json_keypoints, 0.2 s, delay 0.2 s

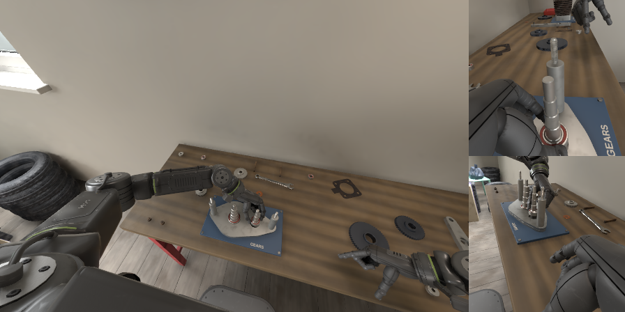R 276 -281 908, -41 40 -82, 70 72 0, 60, tips 13 -10 103, 12 89 104, 5 37 62, -8 34 55, -18 33 50. L 375 1 867, -51 -26 -82, -44 90 -1, 17, tips 13 -18 104, 12 -59 105, 5 -36 57, -8 -34 51, -18 -33 46. Base. Camera 130 17 1428, 67 16 -72, 23 -97 0
{"right": {"points": [325.3, -328.8, 1006.5, 248.2, -309.4, 908.1, 303.9, -252.0, 908.3], "thumb": [13.0, -9.8, 103.4], "index": [12.5, 89.0, 103.8], "middle": [5.1, 36.5, 62.4], "ring": [-8.0, 34.1, 55.4], "little": [-17.7, 32.7, 49.6]}, "left": {"points": [435.7, 31.8, 965.5, 366.4, 17.5, 866.9, 382.6, -15.4, 867.1], "thumb": [12.9, -18.2, 104.4], "index": [12.4, -58.5, 105.2], "middle": [5.4, -36.4, 57.3], "ring": [-8.0, -34.1, 51.3], "little": [-17.9, -32.9, 46.2]}, "base": [0.0, 0.0, 0.000]}

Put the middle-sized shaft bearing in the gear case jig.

{"right": {"points": [325.3, -328.5, 1006.6, 248.1, -309.1, 908.2, 303.9, -251.7, 908.3], "thumb": [13.0, -10.1, 104.0], "index": [12.5, 88.7, 104.1], "middle": [5.1, 36.6, 62.5], "ring": [-8.1, 33.9, 54.7], "little": [-17.2, 32.3, 49.6]}, "left": {"points": [436.5, 32.1, 945.4, 370.5, 11.0, 846.9, 380.1, -8.4, 847.0], "thumb": [13.6, -35.0, 100.4], "index": [14.6, -42.1, 100.3], "middle": [5.5, -36.4, 54.3], "ring": [-8.0, -34.1, 49.2], "little": [-16.9, -33.9, 44.1]}}
